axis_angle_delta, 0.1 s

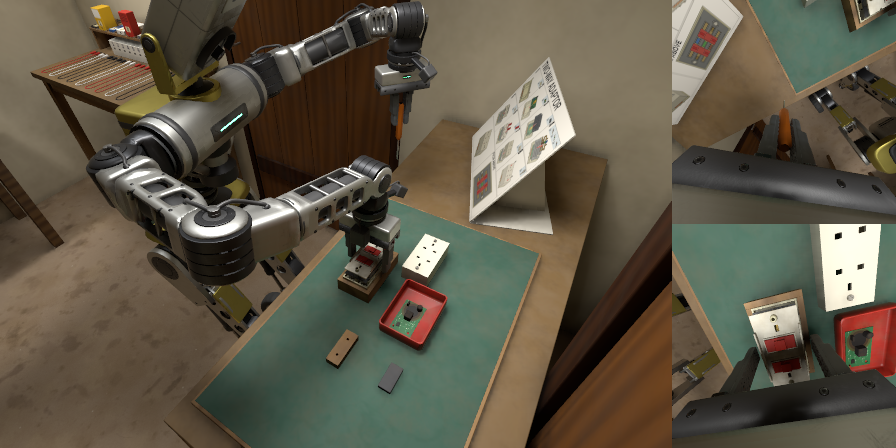R 434 -52 68, 0 0 -100, 98 -17 0, 72. L 399 240 235, 0 1 -100, -79 -62 -1, 15. Base. Camera 618 -555 668, -33 65 -68, 91 41 -5

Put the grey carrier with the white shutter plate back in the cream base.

right position: 0.0 0.0 0.0; rotation: 0.73 0.02 0.68 0.1; gripper: 7.4
left position: 0.0 0.0 0.0; gripper: 0.0
base: 0.0 0.0 0.0
